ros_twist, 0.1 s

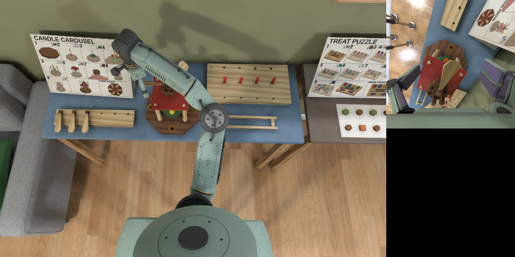R 730 224 277, -1 -1 -100, 92 40 -1, 120. Base. Camera 202 3 1236, 33 1 -94, 2 -100 0

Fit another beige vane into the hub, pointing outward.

twist: {linear: {x: -0.062, y: 0.178, z: -0.091}, angular: {x: 0.00, y: 0.01, z: 1.86}}
gripper: {position: 0.120}
cmd_vel: {linear: {x: 0.000, y: 0.000}, angular: {z: 0.00}}
